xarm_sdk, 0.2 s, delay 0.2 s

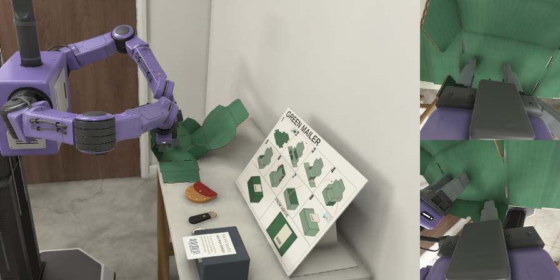R 461 -66 925, 1 48 -88, 0 -88 -48, 0. L 517 45 897, 21 0 -98, 0 -100 0, 61. Base. Camera 383 -1321 1606, 17 87 -46, 98 -17 6
right.set_servo_cartesian([461.2, -66.3, 924.5, -151.5, -0.2, -0.3])
right.set_gripper_position(0)
left.set_servo_cartesian([517.1, 45.5, 897.4, 180.0, -12.4, -0.1])
left.set_gripper_position(551)
base.move(0.0, 0.0, 0.0)

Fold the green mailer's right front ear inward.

right.set_servo_cartesian([478.6, -109.5, 928.6, -144.0, -0.2, -0.4])
right.set_gripper_position(136)
left.set_servo_cartesian([516.6, 45.6, 890.2, 180.1, -12.0, -0.2])
left.set_gripper_position(552)
